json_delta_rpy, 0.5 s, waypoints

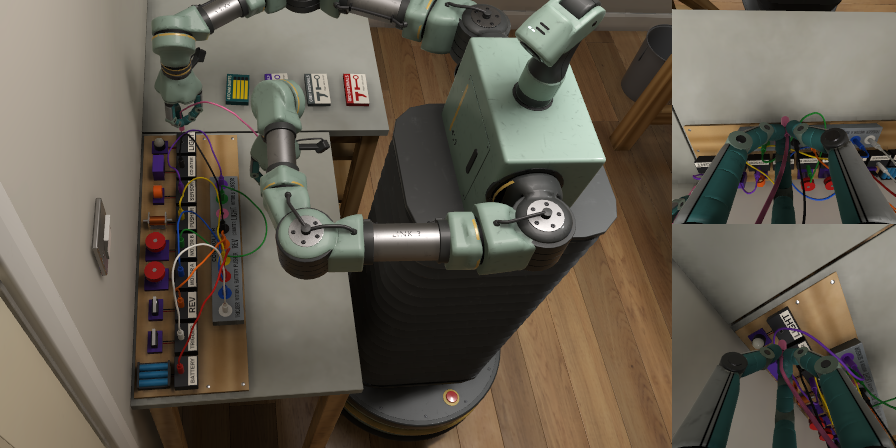R 624 -266 116, 0 1 -100, -51 86 1, 1, tips 0 -12 147, 4 5 146, -5 5 146. L 436 -68 148, -1 4 -100, -50 86 4, 1, tips 0 12 147, 4 -4 145, -6 -5 145. Base. Camera 534 718 1297, -16 -51 -85, -99 10 12

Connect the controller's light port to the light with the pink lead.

{"right": {"position": {"x": 0.9, "y": 0.0, "z": -29.6}, "rotation": {"roll": 0.1, "pitch": -2.1, "yaw": 0.0}, "thumb": {"thumb_x": 0.0, "thumb_y": 11.3, "thumb_z": -5.3}, "index": {"index_x": -10.1, "index_y": -8.0, "index_z": -7.0}, "middle": {"middle_x": 10.0, "middle_y": -7.0, "middle_z": -7.0}}, "left": {"position": {"x": 0.0, "y": -0.9, "z": -0.1}, "thumb": {"thumb_x": 0.0, "thumb_y": -14.1, "thumb_z": -7.3}, "index": {"index_x": -14.2, "index_y": 9.2, "index_z": -10.0}, "middle": {"middle_x": 13.7, "middle_y": 9.8, "middle_z": -9.9}}, "base": {"forward": 0.2, "left": 0.4, "turn_left": 0.0}}
